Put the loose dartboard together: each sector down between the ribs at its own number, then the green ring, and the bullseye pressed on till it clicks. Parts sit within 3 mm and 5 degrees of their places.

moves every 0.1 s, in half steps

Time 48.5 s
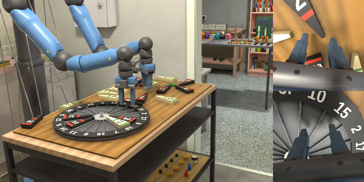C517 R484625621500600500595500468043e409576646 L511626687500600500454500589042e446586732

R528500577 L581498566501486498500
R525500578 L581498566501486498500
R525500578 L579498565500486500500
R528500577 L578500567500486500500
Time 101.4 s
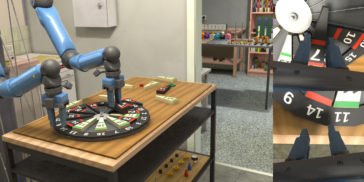C517 R415625562502600499594497466039e347593599 L469622606500600501567499574032e415579665

R479498467501526498500 L485498402497536501500
R478500469500526500500 L485498402497536501500
R481500472500526500500 L487498410498536499500
R482498478498526499500 L488500422498534499500
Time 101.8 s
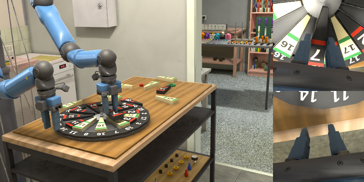C517 R411625555503600499585497447039e346593597 L466622586500600500585500553032e418567651

R486498484498524499500 L490508441500530500500
R490500488500520500500 L493514461500526500500
R494500495 L497510480498516499500
R498500499500502500500
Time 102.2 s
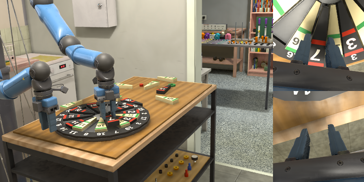C517 R409625553503600498578496438039e345593596 L465625578500600500592500539032e419558643

hold
hold
hold
L500500500
L500506500
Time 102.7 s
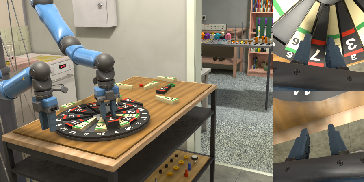C517 R409625553503600498578496438039e345593596 L465625578500600500592500539032e419558643

L502514501
L501518503
L500516500
L500510500
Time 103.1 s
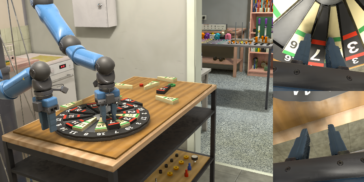C517 R409625553503600498578496438039e345593596 L465628578500600500592500539032e420557643

L500506500
L500504500500500500510
L500502500500500500507
hold
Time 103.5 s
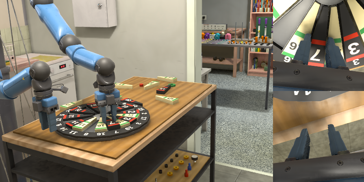C517 R409625553503600498578496438039e345593596 L465629578500600500592500539032e420557643

hold
hold
hold
L499492502
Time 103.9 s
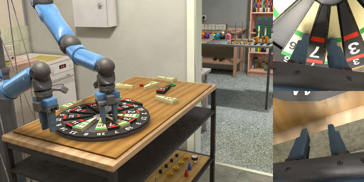C517 R409625553503600498578496438039e345593596 L465629578500600500592500539039e420557643

L499478502
L499476502
hold
hold
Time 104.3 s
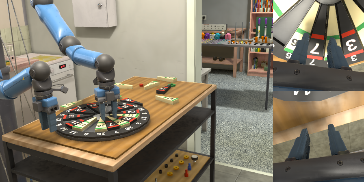C517 R409625553503600498578496438039e345593596 L465626578500600500592500539039e419558644

hold
B500503500
B500513500
B500528500
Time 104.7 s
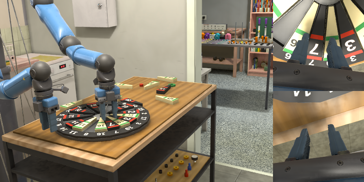C517 R410626554503600498578496438039e346593598 L466626579500600500592500539039e420558645

L504498506 B500541500
B501550500
B501555500
B500555500
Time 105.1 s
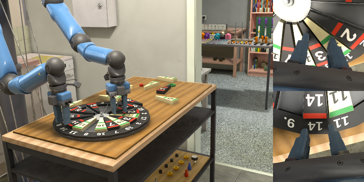C517 R421625573503600498578496438039e357593616 L477626598500600500592500539039e431558663

B500550499
B501541499
B501530500
B500516500
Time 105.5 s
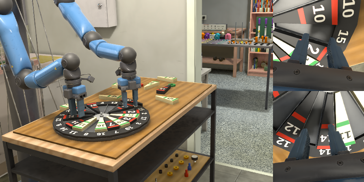C517 R431625590503600498578496438039e367593632 L488626615500600499592500539039e441558679

hold
hold
R493502505501500498503 L504498513501508498503 B500500500
R494500524499500497500 L518498539500516500500
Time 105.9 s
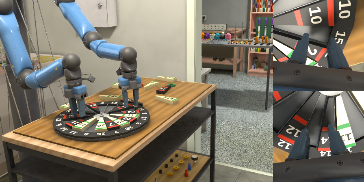C517 R431626590504600498578496438039e367594634 L488626616501600500593499536039e442560682

R497496546 L533500568499522502500
R498494557496500498500 L544500585499524502500
R493498562497500496500 L547502593500526500500
R489500562498500495500 L547500593501526498500
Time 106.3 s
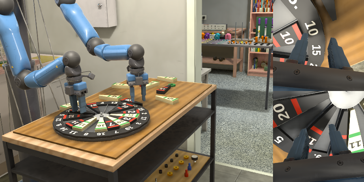C517 R430625602505600496578493438042e361596640 L497626634500600499598500519042e443569693

R486500563500500496500 L544500594501524498500
R487500565 L546498595500524500500
R488500568501500498500 L549500597502526501500
R486500571502500496500 L550502600502526501500
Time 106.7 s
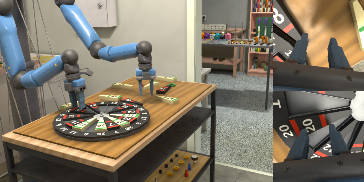C517 R427625617508600496578491438042e354597646 L508626655500600500600500499042e446576705

R483500572 L550500600500526500500
R482500571 L549500597501524498500
R477500571503498499500 L548500596501524498500
R473500571 L548498596500526500500
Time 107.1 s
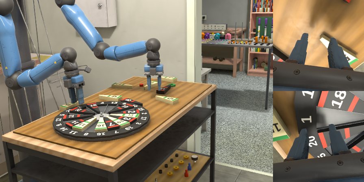C517 R423625633510599496578490438042e345598649 L519626677500600499598500480042e449578715

R470500572504500500500 L549498597500526500500
R469502574 L549500597501524498500
R470506568504500502500 L545506588501524498500
R471512557504500505500 L539512578502526501500
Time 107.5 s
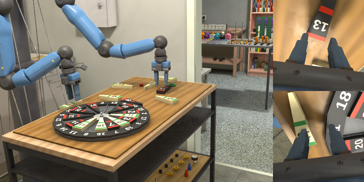C517 R416626649509600498578492438042e337598650 L530626698500600499592500462042e454577724

R474520543503500508500 L530518560502524501500
R481524528502500510500 L522520540501518498500
R491516513 L511512519501510498500
hold
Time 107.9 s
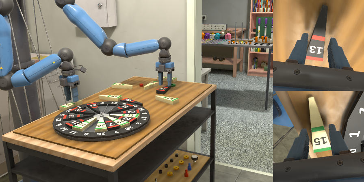C517 R412630656504600499578497438042e335598649 L535630708500600500586500449042e457575727

L500500500
hold
hold
R499498502
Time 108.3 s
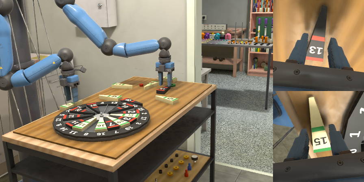C517 R412630656504600500578497438042e335598649 L535630708500600500586500449042e457575727

R499502502 L498508499
R498508499501498503500 L498522499
R498512499500498504500 L498526499
R500514500499500506500 L500520500
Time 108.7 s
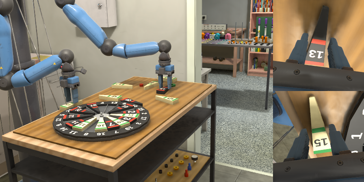C517 R412632656501600500579499438042e335598649 L534635708500600500586500449042e457576727

R500516500500500504500 L500512500
R500514500
R500510500
hold
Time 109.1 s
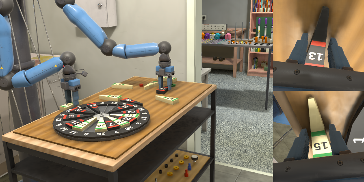C517 R412635656500600500579500439042e336598649 L534636708500600500586500449042e457576727

hold
R497500501500500500485 L500500500500500500485
hold
R500500500
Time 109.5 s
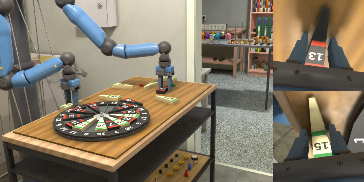C517 R412635656500600500579500439037e335598649 L534636708500600500586500449040e457576727

hold
hold
hold
R500498500500500500493 L500498500500500500493
L500498500500500500504
R500500500500500500504
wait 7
R499498502
hold
hold
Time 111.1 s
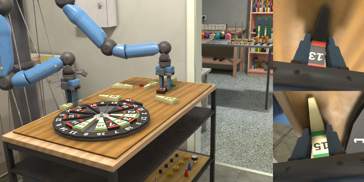C517 R412635656500600500579500438032e336598649 L534636708500600500586500449032e457576727

hold
R500470500502500492500 L500470500
R501442498501498485500 L498444499500498500500
R505434494498490481500 L492440494500488500500
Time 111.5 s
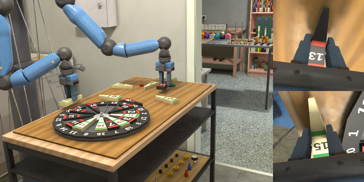C517 R412626656508600500580494440032e334598649 L534628707500600500587500451032e457576727

R514442487498480481500 L485452486500474500500
R519466476497474487500 L480474478500466500500
R524488470494472495500 L475494474499464502500
R528498467494472499500 L474502471499462502500
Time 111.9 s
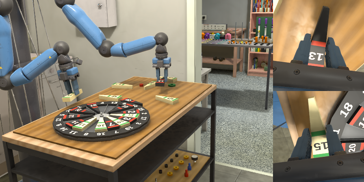C517 R417620650515599500589486457032e336598650 L529623702500600500597500475032e454577726

R529500465494472499500 L473500468500462500500
R528500463494472499500 L472498468500462500500
R524500463491472500500 L469500468500464500500
R524498463491472500500 L469498468500464500500
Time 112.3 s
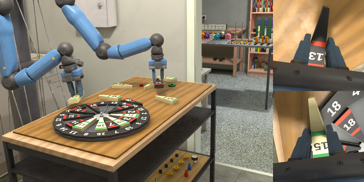C517 R423620642516599498596484478032e342598650 L523623695501600500600499503032e450580723

R524498463493472501500 L469498468499462502500
R524498463495472502500 L471500469499462502500
R523498464493474501500 L472500468500462500500
R521500463493474501500 L472500468500462500500
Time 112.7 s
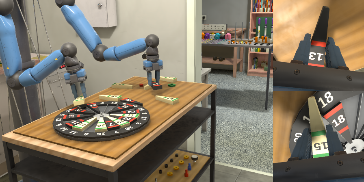C517 R428620634515599497599485500032e348598649 L517623688500600500595500533032e446582721

R521500463495472502500 L471500469500462500500
R519500463495472502500 L471498469500464500500
R519498463495472502500 L471498469499464502500
R518500464494472504500 L472500468499462502500
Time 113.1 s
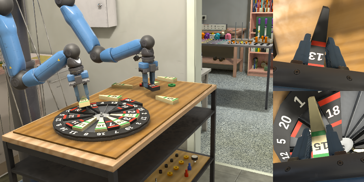C517 R433620625514599496597487522032e354597647 L510623681500600500581500558032e442583719

R518500464494472504500 L471500469500462500500
R518500464495472504500 L469500468500462500500
R518500464496472503500 L469500468500462500500
R516500463496472503500 L472498468500464500500
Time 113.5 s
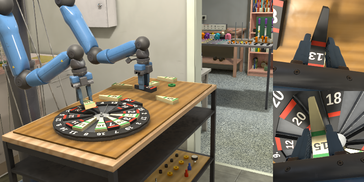C517 R437621617512599496590491543032e361596644 L503623674500600500561500579032e439585716

R516500463495472504500 L472498468500464500500
R516500463495472504500 L471500469499462502500
R515500465497472505500 L471500469499462502500
R515500465497472505500 L471500469500462500500
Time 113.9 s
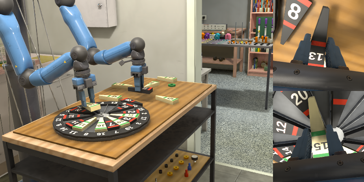C517 R440621609509600496578495562032e367595640 L497623667500600500536500593032e436585714

R515500465498472504500 L471498469500462500500
R515502465498472504500 L470498467498462499500
R515502467499472506500 L470498467498464499500
R515500467499472506500 L471500469500464500500
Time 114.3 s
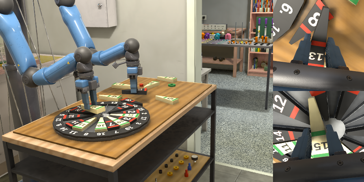C517 R444621601506600497563499578032e373592636 L490623660500600500508500600032e433586712

R513500466501472507500 L472500470500462500500
R515502467501472507500 L471498469500462500500
R515500467502472505500 L470498467499462502500
R509498469503472504500 L472500468499462502500
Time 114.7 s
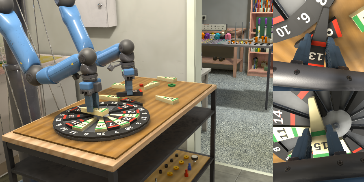C517 R447622594501600500544500590032e379589631 L484623653500600500478500598032e431585709

R503498472501472503500 L471500469500464500500
R499500475499472502500 L471498469500464500500
R499498475500470500500 L471498469500462500500
R507498472500470500500 L469498468500462500500
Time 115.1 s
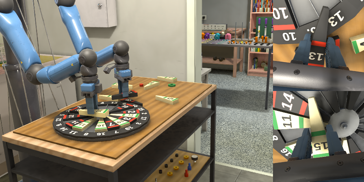C517 R447622588500600500523500597032e381587627 L477623646500600500451500587032e429585706

R514500469500472500500 L471500469500462500500
R517498466500472500500 L472500468500462500500
R518498464498472499500 L472500468498462499500
R518498464498472499500 L471498469498462499500
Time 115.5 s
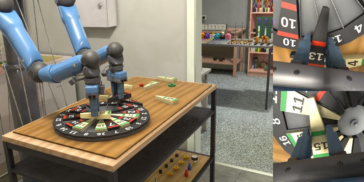C517 R451622580500600500501500600032e386583623 L471623638500600500428501569032e427584703

R517498466500472500500 L471498469499464502500
R517498466500472500500 L471498469499464502500
R517498466498472499500 L471500469500462500500
R515498470498472499500 L472500470500462500500
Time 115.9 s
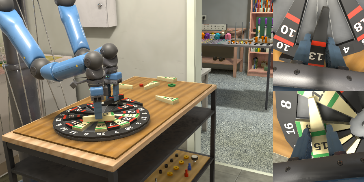C517 R455622572500600500479500598032e390578618 L465623631500600500411500546032e425583699

R514498473500474500500 L477498475500466500500
R508498484500484500500 L487498486500478500500
hold
hold
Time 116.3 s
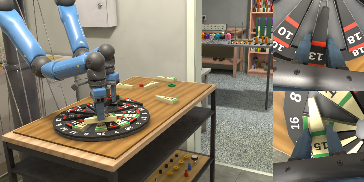C517 R457622569500600500469500595032e392576615 L462623629500600500406500533032e424582697

hold
hold
hold
hold
L499498502
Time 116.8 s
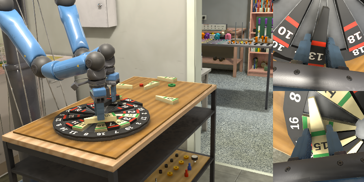C517 R457622570500600500470500595032e392576615 L462623629500600500406500533032e424582697

hold
hold
hold
R503500495500490500500 L496510495500488500500
R505500489500482500500 L491518491500478500500
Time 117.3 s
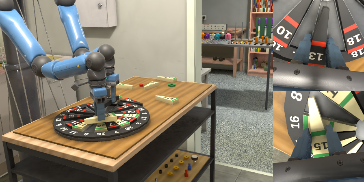C517 R457622569500600500465500594032e392575615 L462625629500600500404500528032e424582697

R504498493500488500500 L493512492500484500500
L497502496
R500498500
hold
L499502502
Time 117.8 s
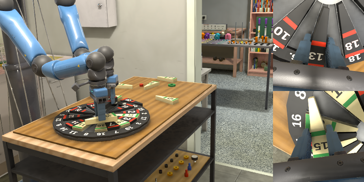C517 R457622568500600500462500592032e393574614 L461625628500600500403500523032e424582697

L500512500
L498522499500498500500
R500500500 L497524501
L499520502
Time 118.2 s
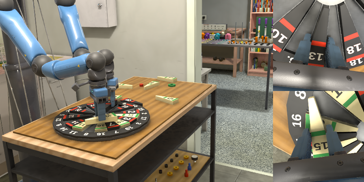C517 R457622568500600500462500592032e393574614 L461630628500600500402500522032e423583697

L500514500
L500510500500500500510
L500504500500500500507
hold
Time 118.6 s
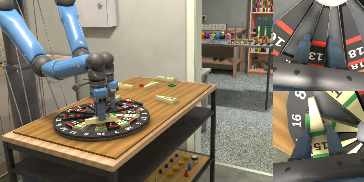C517 R457622568500600500462500592032e393574614 L461632628500600500403500522039e423583698

hold
R499498502 L499496502
R503498511 L499474502
R511500523 L503456504500498500503
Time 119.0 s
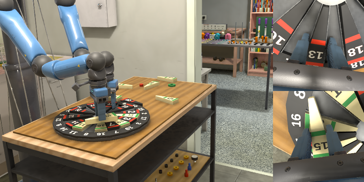C517 R458622569500600500462500592032e393575615 L461630628500600500403500522039e423583698

R516500535 L512466520500492500500
R518500543 L525488544500486500500
R522500549 L538500566500480500500
R526500554 L548502583500478500500
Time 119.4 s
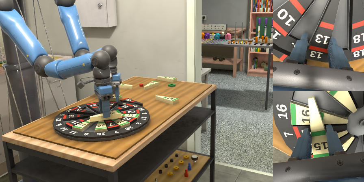C517 R462622578500600500462500592032e394576619 L466626636500600500401500512042e424585702

R526500554 L553500590500478500500
R525500553 L556500593502478501500
R525500553 L557500596502478501500
R525500553 L555500595501478498500
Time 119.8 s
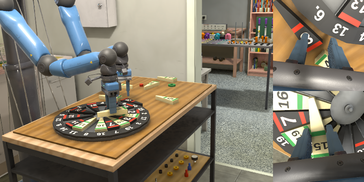C517 R468622590500600499462500592032e397576624 L478626657499600500400499495042e426589713

R525500553 L555500595501478498500
R525498553 L557498596500478500500
R526498554 L556500598500476500500
R525500553 L557500596503478499500
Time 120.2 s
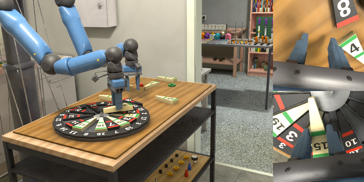C517 R474622602500600500462500592032e400576629 L491626679500600499403500477042e428591722

R522500549 L557500596503478499500
R520502544 L556498593500478500500
R515510532 L556498593500478500500
R511516523501498498500 L557500596503478499500
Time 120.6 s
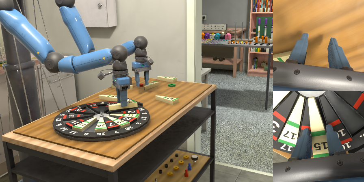C517 R478623611500600500462500592032e402575633 L504626700500600499408499461042e433590729

R505512512 L557500596503478499500
L555500595501478498500
L555498595501478498500
L555498595500478500500
